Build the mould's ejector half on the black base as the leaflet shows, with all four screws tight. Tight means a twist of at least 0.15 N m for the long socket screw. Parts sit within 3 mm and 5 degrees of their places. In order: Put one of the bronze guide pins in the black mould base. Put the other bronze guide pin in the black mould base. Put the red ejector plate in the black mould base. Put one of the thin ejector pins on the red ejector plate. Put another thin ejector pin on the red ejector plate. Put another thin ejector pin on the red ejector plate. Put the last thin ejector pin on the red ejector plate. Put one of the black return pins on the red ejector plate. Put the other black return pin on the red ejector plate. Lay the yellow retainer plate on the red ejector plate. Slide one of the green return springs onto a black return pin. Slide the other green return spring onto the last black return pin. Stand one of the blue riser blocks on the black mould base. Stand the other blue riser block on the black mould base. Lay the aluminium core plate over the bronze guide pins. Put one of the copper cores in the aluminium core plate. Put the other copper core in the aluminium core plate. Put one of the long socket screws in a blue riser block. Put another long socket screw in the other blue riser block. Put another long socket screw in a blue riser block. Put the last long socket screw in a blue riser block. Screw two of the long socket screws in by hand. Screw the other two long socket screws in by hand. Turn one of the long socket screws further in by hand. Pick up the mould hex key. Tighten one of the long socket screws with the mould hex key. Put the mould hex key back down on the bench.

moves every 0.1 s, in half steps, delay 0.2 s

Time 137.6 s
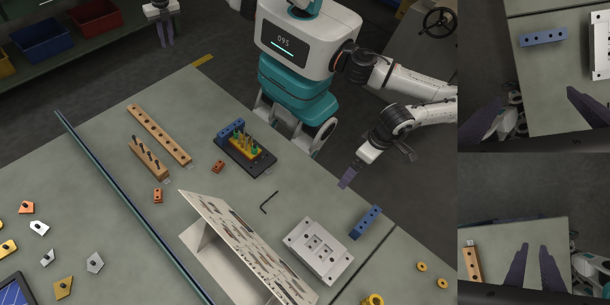C555 R437699524500600500588500547022e466659588 L607709374496600503426499432128e672657409

L592524445496500496500
L558550466496500496500
L526568483
L507562493e500506500
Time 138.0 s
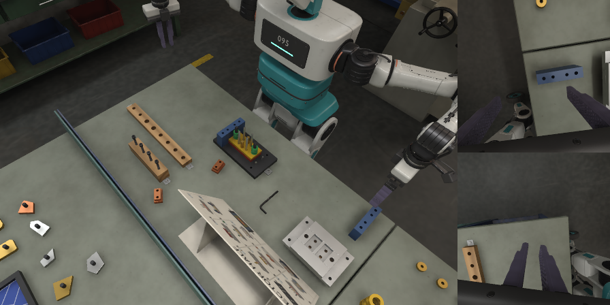C555 R437699524500600500588500547022e466659588 L625715363499600501426500432128e676655418

L501542499
L500520500
hold
hold
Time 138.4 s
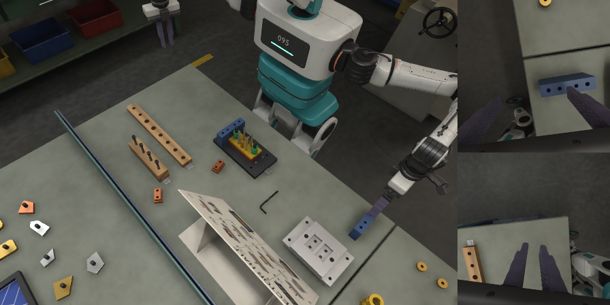C555 R437699524500600500588500547022e466659588 L626724362500600500426500432128e677656418

B502500500
B511500500
B526500500
B538500500
B541500499
